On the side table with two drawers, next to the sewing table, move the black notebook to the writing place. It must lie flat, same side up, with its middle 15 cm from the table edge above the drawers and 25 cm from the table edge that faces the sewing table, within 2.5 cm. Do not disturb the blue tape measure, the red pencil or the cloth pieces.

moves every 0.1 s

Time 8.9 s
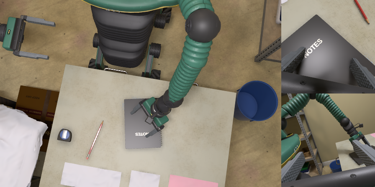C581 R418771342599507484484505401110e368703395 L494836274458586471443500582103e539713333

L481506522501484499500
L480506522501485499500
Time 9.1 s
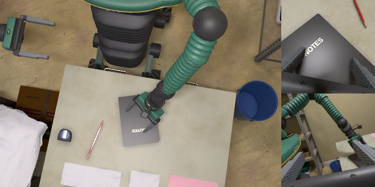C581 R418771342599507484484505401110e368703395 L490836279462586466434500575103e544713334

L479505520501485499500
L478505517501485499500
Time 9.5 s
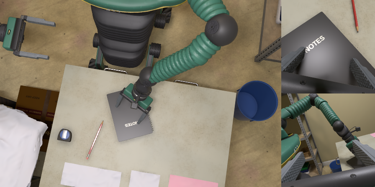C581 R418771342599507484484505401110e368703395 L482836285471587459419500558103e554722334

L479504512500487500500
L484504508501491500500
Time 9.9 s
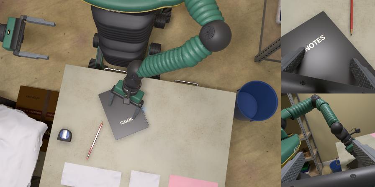C581 R418771342599507484484505401110e368703395 L476837288476587456412500548104e551727331

hold
hold
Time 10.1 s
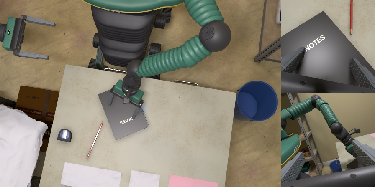C581 R418771342599507484484505401110e368703395 L476837288476587456412500548104e551728331

L497504504501498500500
L494504508501496500500
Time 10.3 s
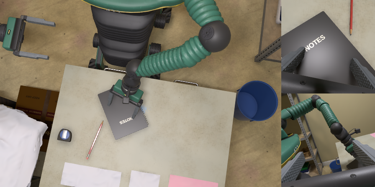C581 R418771342599507484484505401110e368703395 L475836288477587456411500546104e551728331

L490504513501493499500
L487504517501491499500
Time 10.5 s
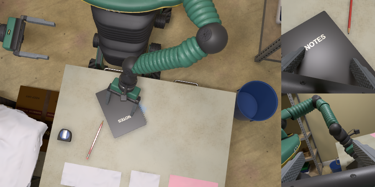C581 R418771342599507484484505401110e368703395 L473837291480587455409500541103e549729330

L487504517501492500500
L490504513501494500500
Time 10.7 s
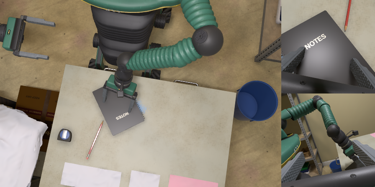C581 R418771342599507484484505401110e368703395 L471836294482587453407500536104e546731329

L494504509501496499500
hold
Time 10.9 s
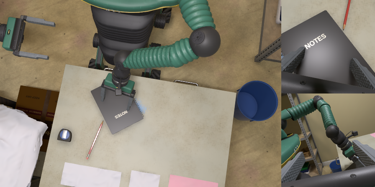C581 R418771342599507484484505401110e368703395 L469837295483587453406500534103e544731328

hold
hold
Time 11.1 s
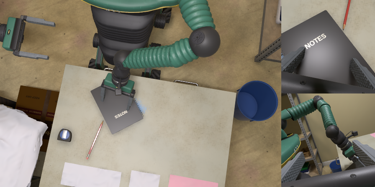C581 R418771342599507484484505401110e368703395 L469837295483587453406500534103e544731328

L501496503
L501487504
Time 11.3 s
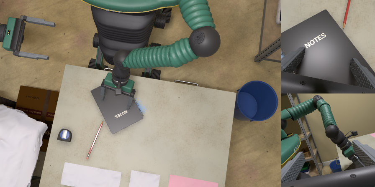C581 R418771342599507484484505401110e368703395 L469836295484587454406500534104e544731328

L503470507500500500500
L507458514500500500503
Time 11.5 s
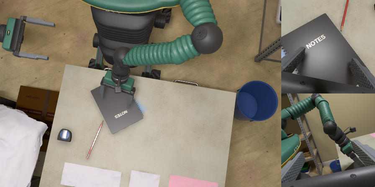C581 R417771342599507484484505401110e368703395 L470829297483587454406500534104e545726330

L511454522
L513456528500500500503
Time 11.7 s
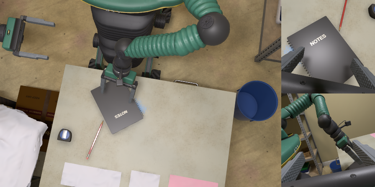C581 R418771342599507484484505401110e368703395 L472819302483587454406500534110e548718333

L514464530
L514472529
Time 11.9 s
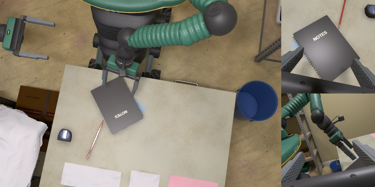C581 R418771342599507484484505401110e368703395 L474813307483587453406500534110e551710338

L512481522
L508489515
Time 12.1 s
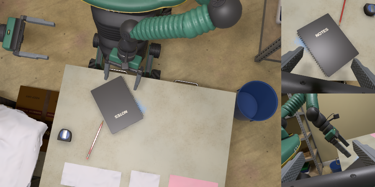C581 R418771342599507484484505401110e368703395 L477808313483587453406500534110e553706341

L504495507
L502498503
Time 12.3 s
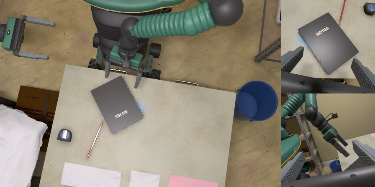C581 R418771342599507484484505401110e368703395 L477808314483587454406500534110e553704342

hold
hold
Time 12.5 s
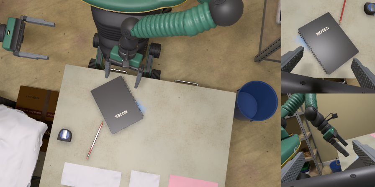C581 R418771342599507484484505401110e368703395 L477808314483587454406500534110e553704343

hold
hold
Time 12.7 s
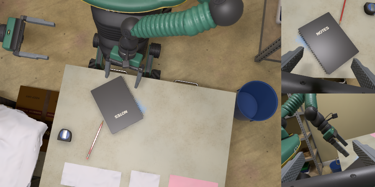C581 R418771342599507484484505401110e368703395 L477808314484587454406500534110e553704343

hold
hold
